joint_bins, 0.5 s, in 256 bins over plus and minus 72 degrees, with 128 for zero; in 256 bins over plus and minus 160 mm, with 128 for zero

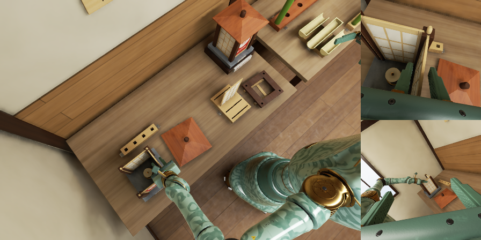R joints 46 52 -18 123 -75 61 -26, 393 -124 568, 15 99 -7, 92 -17 -35, 110. L joints 65 99 -100 93 -108 9 19, 384 649 214, 69 15 -70, 21 -98 0, 30. Torso joints 447. Base. Camera 249 607 1215, 26 -13 -96, -44 -90 1

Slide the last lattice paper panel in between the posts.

128 128 128 128 128 128 128 255 127 137 140 137 138 140 112 70 128 128 128 128
